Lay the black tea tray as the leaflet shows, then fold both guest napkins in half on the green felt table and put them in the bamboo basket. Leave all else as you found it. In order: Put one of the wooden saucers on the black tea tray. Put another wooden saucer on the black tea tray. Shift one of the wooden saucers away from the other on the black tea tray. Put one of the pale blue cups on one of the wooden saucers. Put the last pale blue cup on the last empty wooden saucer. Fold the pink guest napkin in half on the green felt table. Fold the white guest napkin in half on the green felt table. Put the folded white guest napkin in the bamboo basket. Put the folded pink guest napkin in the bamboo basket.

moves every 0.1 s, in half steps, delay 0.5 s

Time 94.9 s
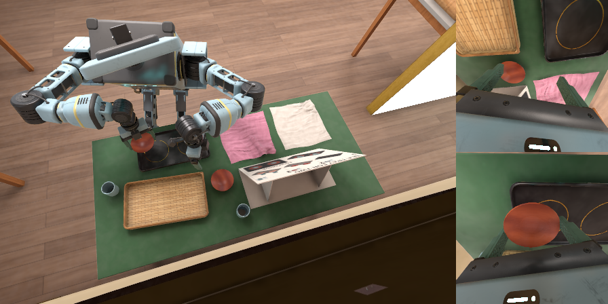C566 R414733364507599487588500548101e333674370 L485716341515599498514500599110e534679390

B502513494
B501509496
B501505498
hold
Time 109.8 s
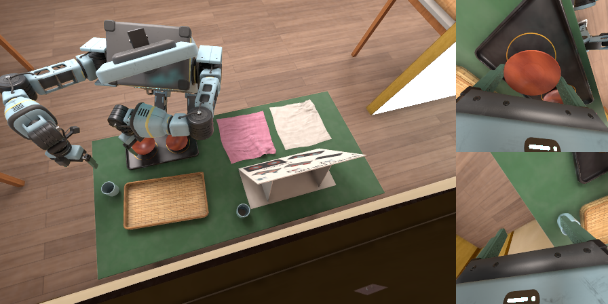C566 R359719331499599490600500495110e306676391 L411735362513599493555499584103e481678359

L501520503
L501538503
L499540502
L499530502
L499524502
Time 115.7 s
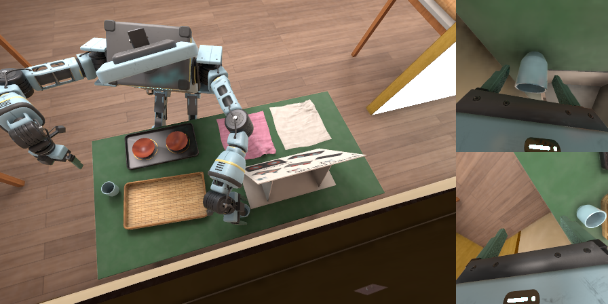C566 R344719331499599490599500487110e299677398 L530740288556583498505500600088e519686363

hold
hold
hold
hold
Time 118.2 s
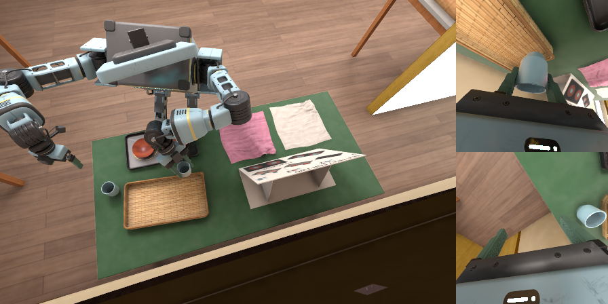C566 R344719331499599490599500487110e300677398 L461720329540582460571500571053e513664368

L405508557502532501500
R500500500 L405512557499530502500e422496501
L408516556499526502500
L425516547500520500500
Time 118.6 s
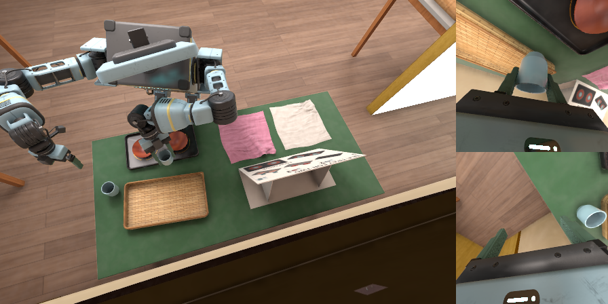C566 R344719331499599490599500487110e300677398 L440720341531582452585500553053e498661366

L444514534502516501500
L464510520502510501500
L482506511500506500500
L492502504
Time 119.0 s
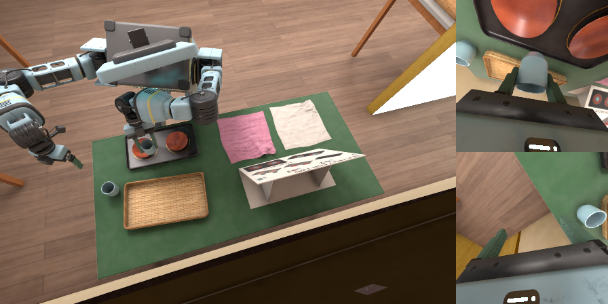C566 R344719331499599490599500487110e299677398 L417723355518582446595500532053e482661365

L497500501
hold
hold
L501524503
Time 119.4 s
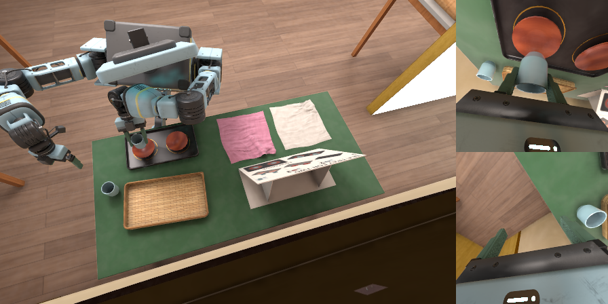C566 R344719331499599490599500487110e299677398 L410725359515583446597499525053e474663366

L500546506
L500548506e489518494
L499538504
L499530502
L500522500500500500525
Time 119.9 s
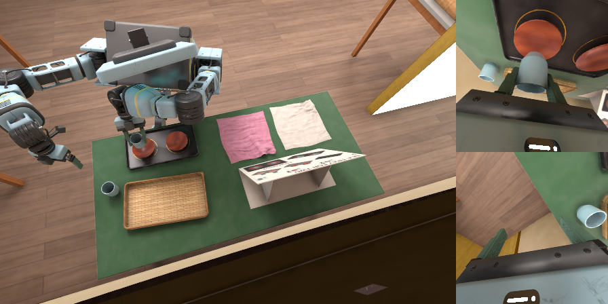C566 R344719331499599490599500487110e299677398 L410725359514583445597500525053e473664366

L500512500
hold
hold
hold
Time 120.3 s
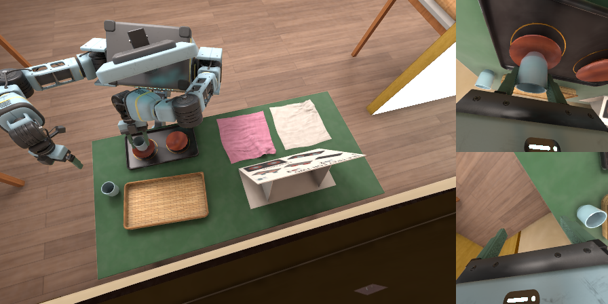C566 R344719331499599490599500487110e299677398 L410736360515583445597500525053e471668364

hold
R520504492497508501478 L499474510
R541506484495518503500 L495446522
R560508478492526504500 L500428525502502501500e510458516
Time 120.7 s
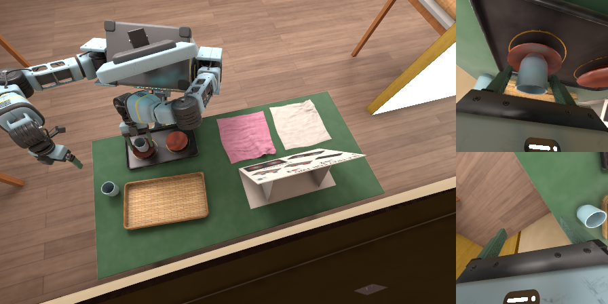C566 R344719331499599490599500487110e299677398 L410737360515583445597500525078e470668364

R570512473491530503500 L511428525504502501500
R575512470491532503500 L542450508514508503500
R575512470491532503500 L573480488527514502500
R575512470490532505500 L594496476531516502500
R575512470490532505500e569484458 L599498476531518502500
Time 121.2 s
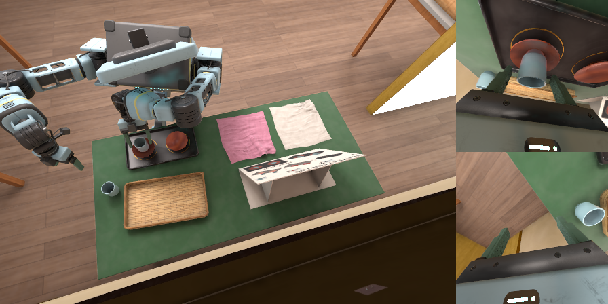C566 R349719329496599488598501478088e304676393 L409730363514583446597500525078e471663366

R572512473491530503500 L597498475531518502500
R568510474491528503500 L596498477531516502500e625538516
R556508478492524504500 L596498477531516502500e615532528
R541506484495518503500 L594498476531516502500
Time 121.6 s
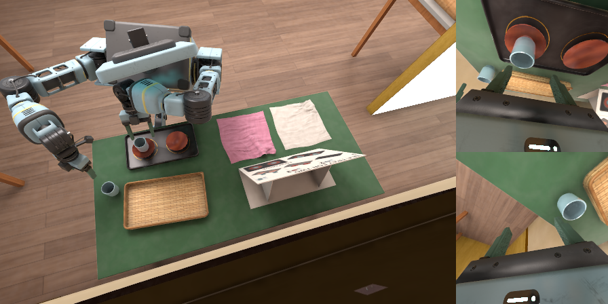C566 R366722323490598483589501455088e317675383 L421721364509590456598499517078e492664364

R524504491497510501500 L578498482527514502500
R512502496498506499500 L558498485519510500500
R505500497 L530498493509506499500
L509498497
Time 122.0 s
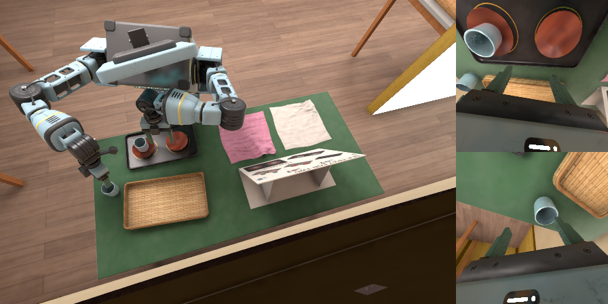C566 R381725317482596479577501436088e332672375 L442720358503597478600498504078e520672367

R500500500
hold
hold
R493520496
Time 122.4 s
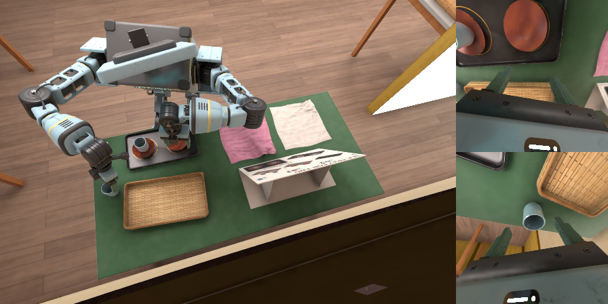C566 R386725315479596479572500430088e336673373 L458720355500600495600500494078e533677372

R487540489
R486550485
R486550485
R487548487
R489542490
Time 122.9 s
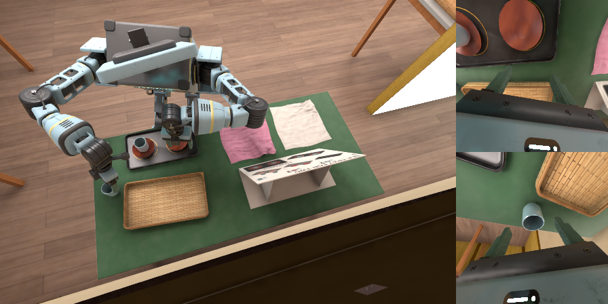C566 R386726315480596479572500430088e336673373 L458720355500600495600500494078e532677372

R492524493
R497508497
hold
R502500501500500500460
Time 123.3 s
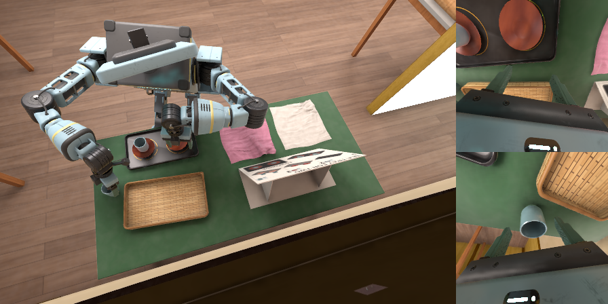C566 R383736312480596479572500430088e334679372 L458720355500600495600500494078e532677372

R502500501500500500460
R500500500500500500460
R500498500500500500470
hold
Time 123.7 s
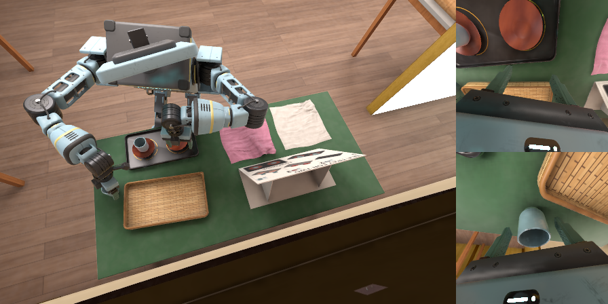C566 R381741310480596479572500430088e334681372 L458720355500600495600500494078e532677372

R500500500
hold
hold
R497472501
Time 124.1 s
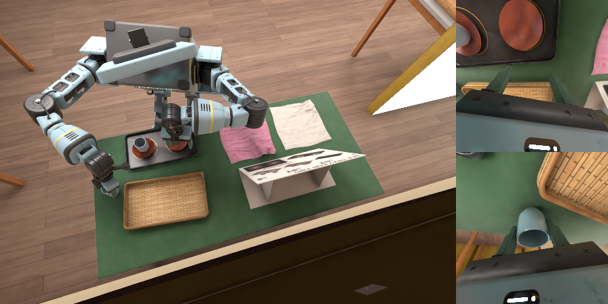C566 R382741310480596479572500430054e334681372 L458720355500600495600500494078e532677372

R494442506
R481422519500494500500
R465418530499488502500
R451418539500486500500
R445424545502486501500e440462548
R438436553502482501500
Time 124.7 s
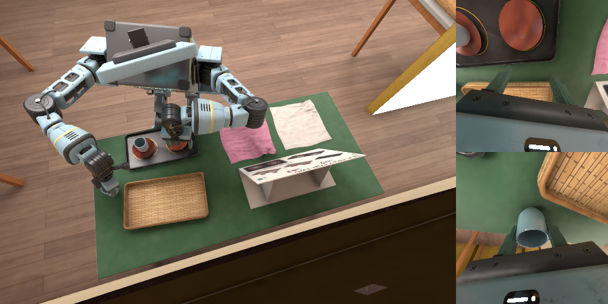C566 R381737311480596479572500430053e333678373 L458720354500600495600500494078e532677372

R430452559502478501500
R424474563502478501500
R421488567500476500500
R420498568500476500500
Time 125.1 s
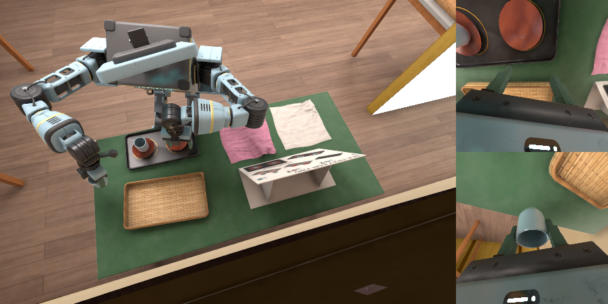C566 R371717319482595476578500438053e322670381 L458720355500600495600500494078e532677372

R418502570502476501500e425528587
R420508568502476501500e433538587
R424510565502478501500e441552584
R436510554502482501500e454544575
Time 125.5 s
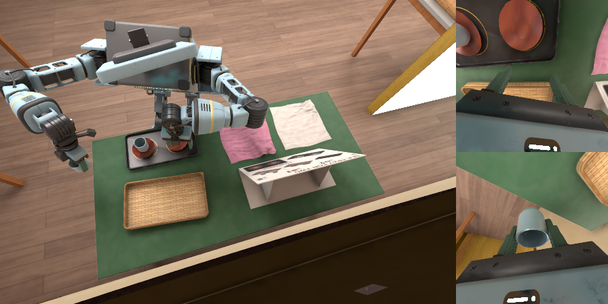C566 R358711331485595474587500450053e304670396 L458720355500600495600500494078e532677372

R453508541500486500500
R476506522
R494502506502498501500
hold
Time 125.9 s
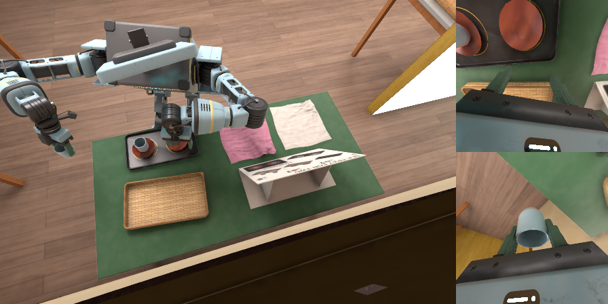C566 R340712346490595472595500468053e289679415 L458720355500600495600500494078e532677372

hold
hold
B499502501
B498505503
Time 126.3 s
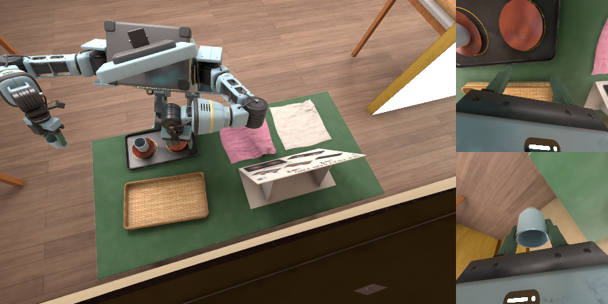C566 R331713354493595471597500476053e285683423 L458720355500600495600500494078e532677372

B496509505
B494513507
B493517508
B492520510
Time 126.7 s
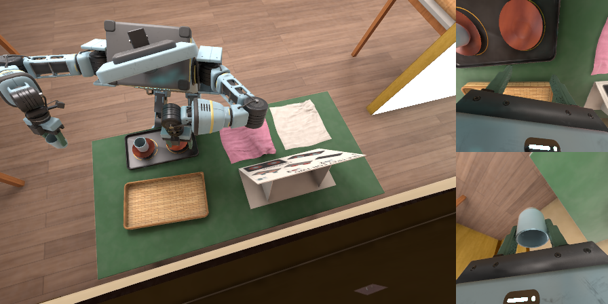C566 R332713353493596472597500476053e285683423 L458720355500600495600500494078e533677372

B490523512
B489527514
L501500503 B488529515
B487531516
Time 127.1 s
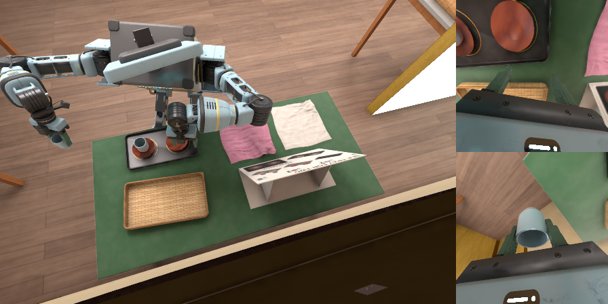C566 R341713354494596471598500478053e292683422 L467720358500600495600500496078e540677376

B486533517
B485535518
B484536518
B484537519
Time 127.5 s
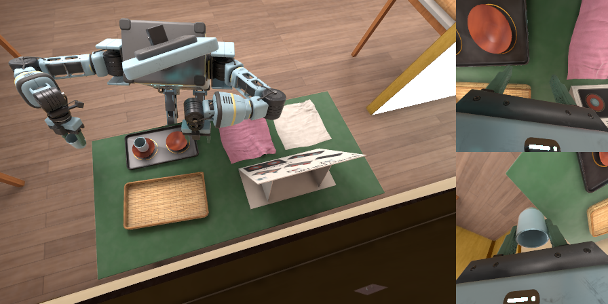C566 R358713354495596471598500482053e305683421 L485720364500600495600500500078e555677385

B484538520
B484538520
B484538519
B484537519
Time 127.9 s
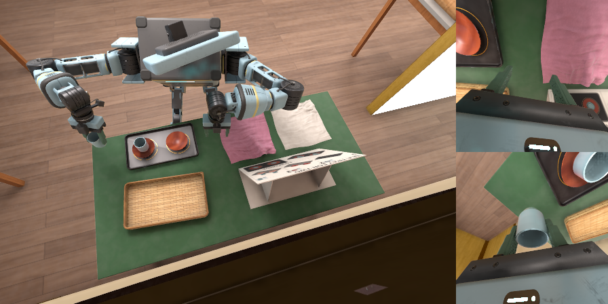C566 R378713356496596471599500487053e323683420 L503720372501600495600500505078e575677398

B484536519
B485534518
B486533517
B487531515
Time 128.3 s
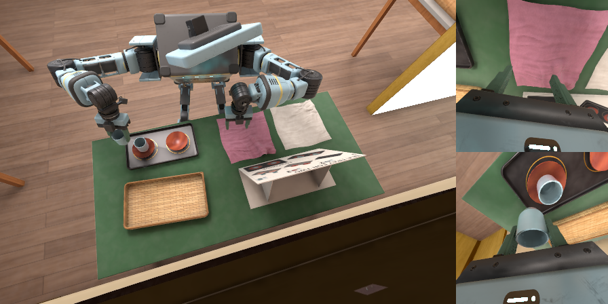C566 R402713360498596471600500493053e343683420 L526720383501600495599500511078e596677413

B488529514
B489526513
B491522512
B492519510
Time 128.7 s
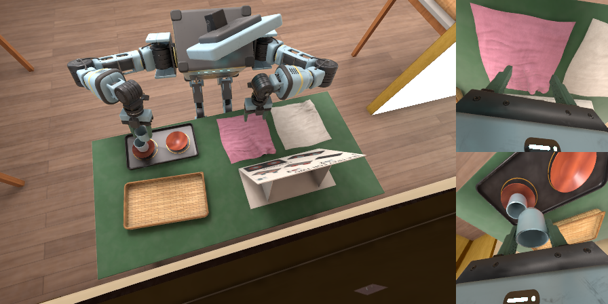C566 R423713364499596471600500499053e362683421 L546720394501600495599500517078e614677428

B493516508
B495513507
B496509505
B498505503
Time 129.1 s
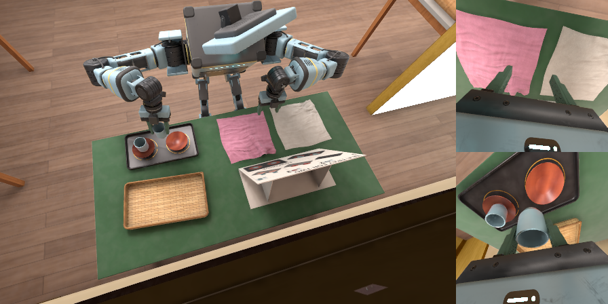C566 R441713369501596471600500503053e376683423 L562720404501600495598500521078e628677440

hold
hold
R501526498
R500548500
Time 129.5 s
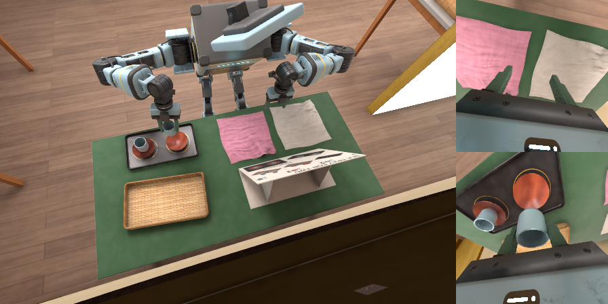C566 R448713371501596471600500505053e383683424 L568720409501600495597500523078e634677446

R500552500
R500542500
R501530498
R501518498
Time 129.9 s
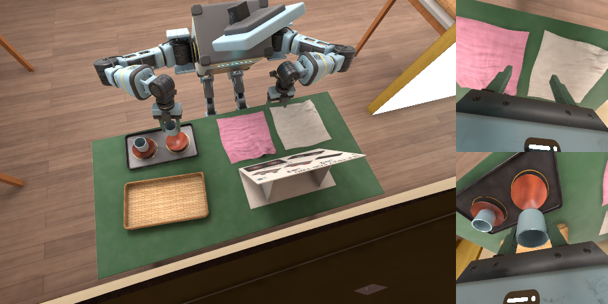C566 R448717371501596471600500505053e383684424 L568720409501600495597500523078e635677447

R500508500
hold
hold
R503524503
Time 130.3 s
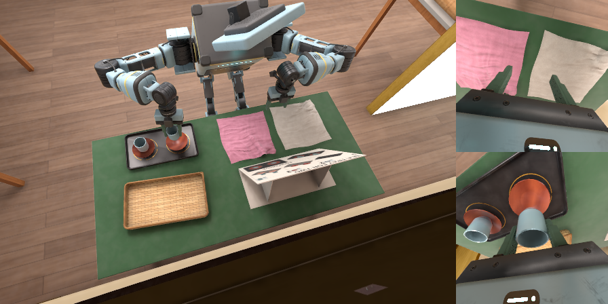C566 R448724370501596471600500505053e382687424 L568720409501600495597500523078e635677447

R504546506
R503548505
R503536505
R501528503
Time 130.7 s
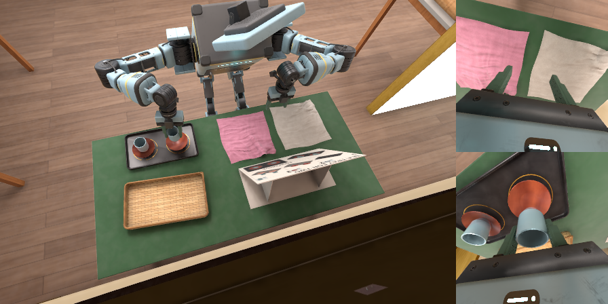C566 R448726370501596471600500505053e381688425 L568720409501600495597500523078e635677447

R499524502500500500525
R500514500
R500504500
hold
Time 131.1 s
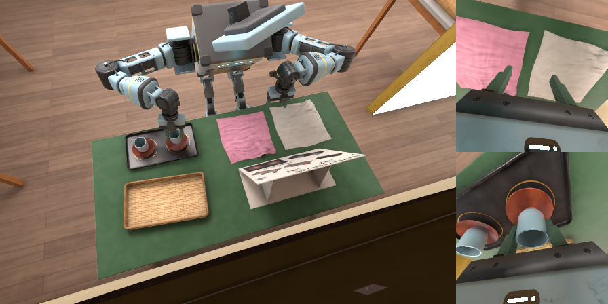C566 R449736372501596471600500505053e381690425 L568720409501600495597500523078e635677447

hold
hold
R499472508 L495504503500514500467
R501442517500502500467e497478508 L490508505500532500500
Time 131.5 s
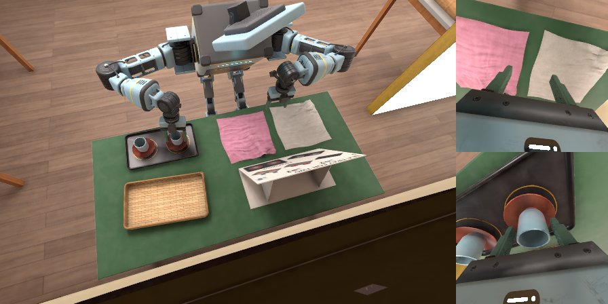C566 R449738372501596471600500505078e381691425 L568720409501600495597500523078e635677447

R510428527501508498500 L487510508503544499500
R523430533503518497500 L484512510503552499500
R545448536508536494500 L482514509503556499500
R565466538511552493500 L482514509502556501500
R573480539511558491500e556456445 L484514510502556501500e494508494
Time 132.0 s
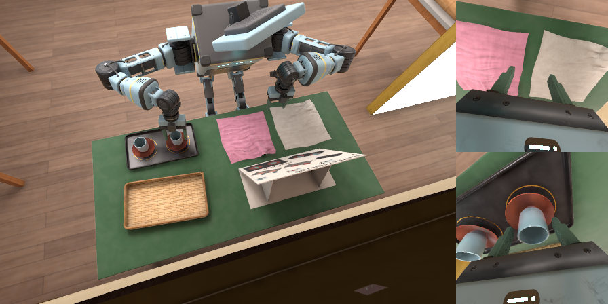C566 R449732373501596470600500504070e380689426 L567721409501600495599500511054e634678446

R573488539511560491500 L484514510503556499500
R573494539511560491500 L482512511503556499500
R574502537512560489500 L482514511503556499500
R577514540512562489500e564474460 L484514510501556498500
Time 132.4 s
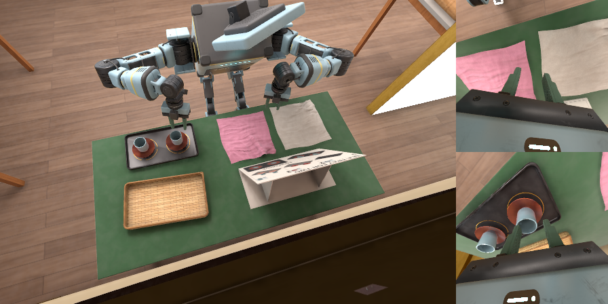C566 R458720381498597475598497479045e387682418 L564724411500600496596499471045e633681443

R578524543511560491500e565476463 L484514510500556500500
R575532540511560491500e560488465 L484512510502556501500
R570540536512558489500e556496470 L484512510503552499500
R558538530509548490500e544502477 L485510508503544499500
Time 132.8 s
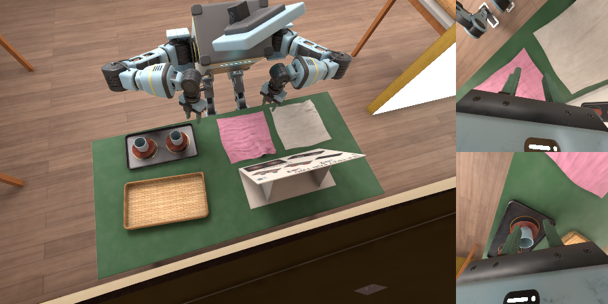C566 R474719390495599485578495438045e401674408 L560727413500600498575499434045e631683441

R541532522506536494500 L490508505500532500500
R527522515503524497500 L494506504500520500500
R516512509503512497500 L497502503500512500500
R507504504501504498500
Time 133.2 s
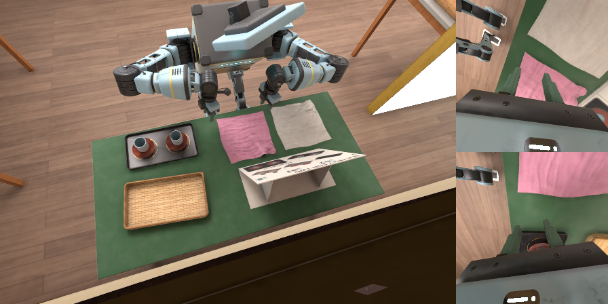C566 R490726399497600496543498410045e415671400 L556729416500600499541500409045e629686438

hold
R500500500500500500500
hold
hold
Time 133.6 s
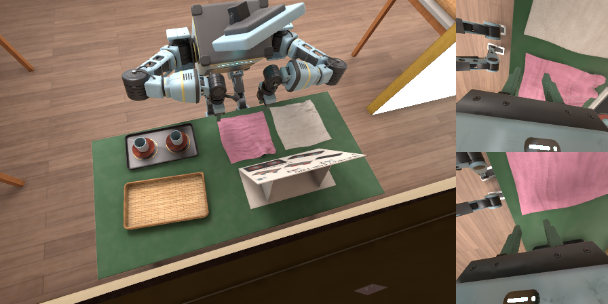C566 R497731402500600500524500403045e420672397 L555731416500600500524500403045e628688437

hold
R506522502500502500500 L501524498500502500500
R511546504500504500500 L502546494500504500500
R516560503 L504560493e506528502
R516564503500502500500 L504564493500504500500
R509554503 L501554496
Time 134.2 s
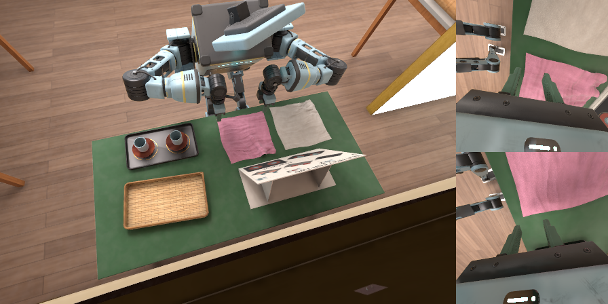C566 R497731402500600500524500403045e420672397 L555731416500600500524500403045e628688437

R504540501 L501540498
R500526500e503508497 L500526500
R500518500 L502518501
R500512500
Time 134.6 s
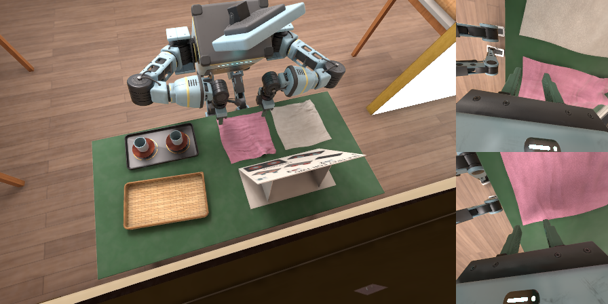C566 R500743403499600500522500402045e424678394 L555743415500600500521500402045e629694437

L500510500
R500512500500502500500
hold
hold
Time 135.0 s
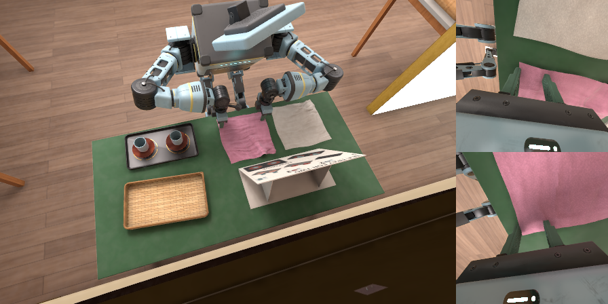C566 R500748403500600500521500402045e426680393 L555748415500600499521499402045e629697437

R501510498500500500496 L501508498500500500497
R501508498500500500492 L501508498500500500493
R501508496 L501506496
R500508494500500500496 L502506494500500500496
R501508492 L503506492
R501508492498502499494 L503506492500498500494
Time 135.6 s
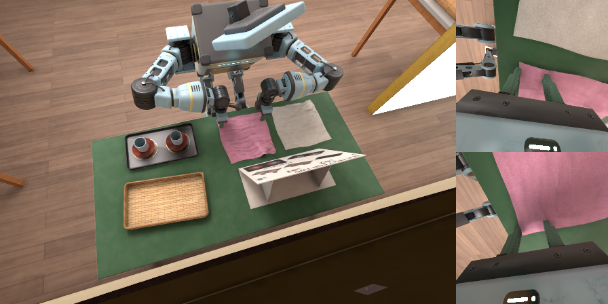C566 R500748403500600500521500402045e425680393 L555748415500600500521500402045e629697437

R501508490 L503506491
R501508490500500500492 L503506491500500500493
R502508488 L503506491
R502508488500500500490 L503506491500500500490
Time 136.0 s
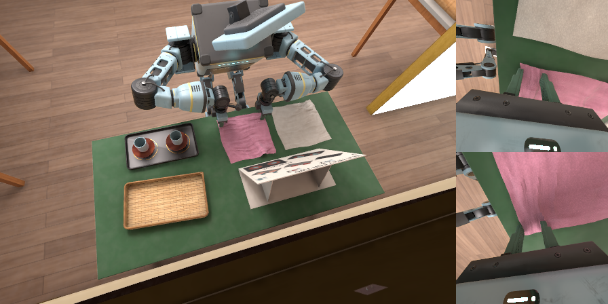C566 R501748403500600500521500402034e425680393 L555748415500600500520500402035e629697437

R501508484498500499490 L504506487
R500508487500500500494 L504506489501500498494
R501508484500500500495 L503506486501498498494
R503508486499500502495 L503506486500498500500
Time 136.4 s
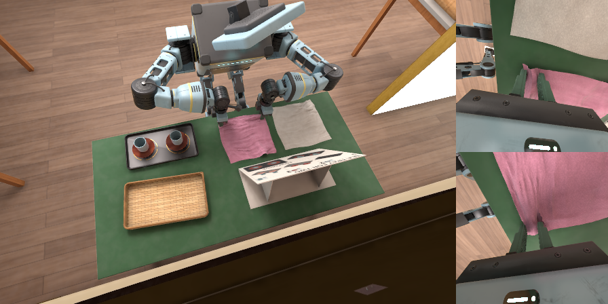C566 R501748402500600501521501402021e425681393 L556748413500600500521500402022e629697437

L504506489
R501508492
hold
hold
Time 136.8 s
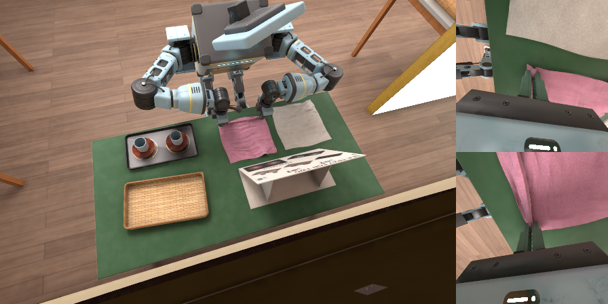C566 R501748400500600501521501402002e425681393 L556748412500600500521500402003e628697437

hold
hold
R501478492 L502478494
R501446492 L502446494
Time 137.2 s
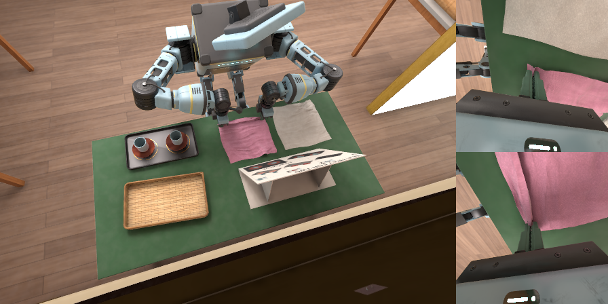C566 R501748399500600500521501402002e426681392 L556748411500600500521500402003e628698437

R499418497e491456514 L500418500500500500495
R499406502e494450517 L499404502e493442502
R501396498e496450518 L500396500
R501394496e498450518 L501394498
R501394496500500500500e502452520 L501394498e488424511
R501392496e504454520 L501394496e485420514
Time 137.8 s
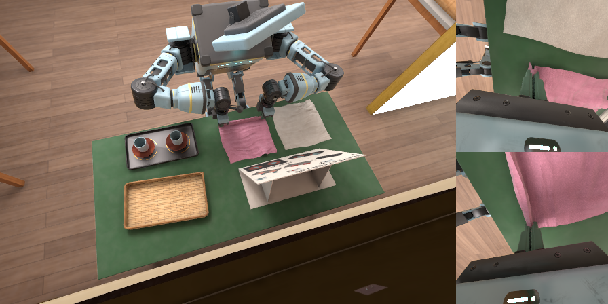C566 R502741398500600500521500402002e425676394 L557741410500600500521500402002e628692437

R500396494e509458518 L501396492e480436508
R503402486e514462515 L503402484e476450503
R506416468e522470509 L506414468
R509436454e526480504 L511436455
